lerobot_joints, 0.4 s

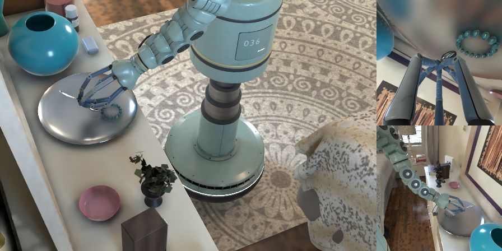R joints 77 21 -30 30 54 -13 -41, 145 -586 51, -11 -81 -57, 91 -32 27, 0, tips 0 -3 190, -10 3 179, 3 4 190, -5 7 192, -9 -3 193. Torso joints 229. Camera 1287 -854 1275, -58 32 -75, 42 90 6
{"j1.pos": 77.1, "j2.pos": 20.7, "j3.pos": -30.3, "j4.pos": 29.6, "j5.pos": 54.0, "j6.pos": -12.7, "j7.pos": -40.6, "grip.pos": 0, "thumb_x.pos": 0.0, "thumb_y.pos": -3.0, "thumb_z.pos": 189.5, "index_x.pos": -9.7, "index_y.pos": 3.1, "index_z.pos": 179.4, "middle_x.pos": 2.6, "middle_y.pos": 3.5, "middle_z.pos": 189.8, "ring_x.pos": -5.1, "ring_y.pos": 7.1, "ring_z.pos": 192.4, "little_x.pos": -9.3, "little_y.pos": -3.0, "little_z.pos": 192.7, "t1.pos": 228.6}

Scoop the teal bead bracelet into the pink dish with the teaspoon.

{"j1.pos": 76.8, "j2.pos": 20.9, "j3.pos": -29.8, "j4.pos": 29.0, "j5.pos": 58.7, "j6.pos": -12.0, "j7.pos": -46.3, "grip.pos": 0, "thumb_x.pos": 0.0, "thumb_y.pos": 7.8, "thumb_z.pos": 184.4, "index_x.pos": 8.0, "index_y.pos": -2.7, "index_z.pos": 188.7, "middle_x.pos": -0.3, "middle_y.pos": 0.4, "middle_z.pos": 188.1, "ring_x.pos": 5.5, "ring_y.pos": -6.5, "ring_z.pos": 184.6, "little_x.pos": -3.6, "little_y.pos": -1.1, "little_z.pos": 190.2, "t1.pos": 228.6}
